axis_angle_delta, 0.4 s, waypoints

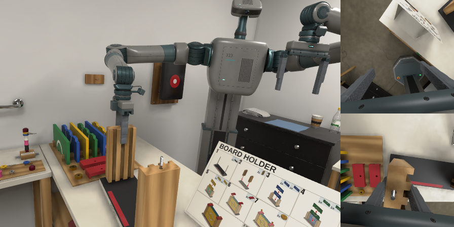R 508 -522 220, 0 0 -100, 82 57 0, 50. L 505 134 495, 0 0 -100, 0 -100 0, 128. Base. Camera 1325 -298 551, -97 -4 -24, -6 99 10

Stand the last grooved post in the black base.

right position: 0.0 0.0 -1.2; rotation: -0.47 0.82 0.32 0.1; gripper: 4.0
left position: 0.0 0.0 0.0; rotation: -0.62 -0.76 -0.21 0.1
base: 0.0 0.0 0.0
